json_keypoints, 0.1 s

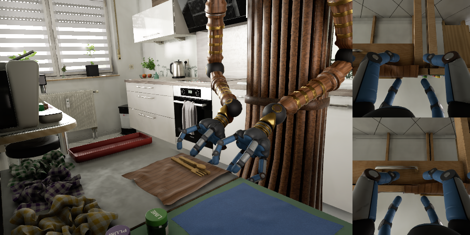R 445 -49 751, 85 -1 -53, 38 71 60, 90, tips 0 -55 179, 55 0 179, 0 55 179, -55 0 179. L 446 148 750, 85 0 -53, -38 71 -60, 92, tips 0 56 179, 56 0 179, 0 -56 179, -56 0 179. Base. Camera 1007 630 1100, -58 -79 -22, -80 60 -5
{"right": {"points": [343.8, -48.6, 814.5, 424.6, -88.3, 717.9, 466.3, -10.2, 783.5], "thumb": [0.0, -55.1, 178.9], "index": [54.9, 0.0, 179.0], "middle": [0.3, 54.7, 178.7], "ring": [-54.9, 0.0, 178.8]}, "left": {"points": [345.0, 148.5, 813.8, 425.4, 187.7, 716.1, 467.4, 108.4, 783.2], "thumb": [0.0, 56.0, 179.2], "index": [55.6, 0.0, 179.3], "middle": [0.1, -55.6, 179.2], "ring": [-55.6, 0.1, 179.3]}, "base": [0.0, 0.0, 0.000]}

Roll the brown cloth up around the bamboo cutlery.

{"right": {"points": [358.3, -48.6, 815.1, 439.0, -88.3, 718.4, 480.8, -10.2, 784.2], "index": [55.1, 0.0, 178.9], "middle": [0.3, 54.6, 178.6], "ring": [-55.0, 0.0, 178.8]}, "left": {"points": [360.5, 147.8, 814.4, 440.9, 186.9, 716.6, 482.9, 107.5, 783.7], "thumb": [0.0, 56.1, 179.2], "index": [55.7, 0.0, 179.2], "middle": [0.1, -55.7, 179.2], "ring": [-55.7, 0.1, 179.2]}, "base": [-0.1, 0.0, 0.000]}
